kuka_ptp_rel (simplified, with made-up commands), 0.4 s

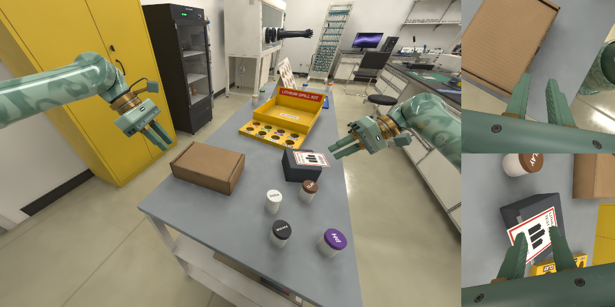R joints 88 42 -60 49 153 -118 -132, 619 -297 987, -2 71 -71, 0 71 71, 30. L joints 115 56 -95 90 152 -95 -28, 534 237 1044, 0 -51 -86, -100 0 0, 22. Torso joints 260. Base. Head 6 39. Camera 184 8 1306, 77 8 -63, 10 -99 0

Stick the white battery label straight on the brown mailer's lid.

R: PTP_REL {A1 -0.02, A2 0.09, A3 -0.01, A4 0.33, A5 -0.06, A6 0.14, A7 0.14}
L: PTP_REL {A1 -0.01, A2 0.13, A3 0.01, A4 0.05, A5 0.03, A6 -0.02, A7 -0.07}
SET_base({forward 1.7, left -39.5, turn_left 2.24})
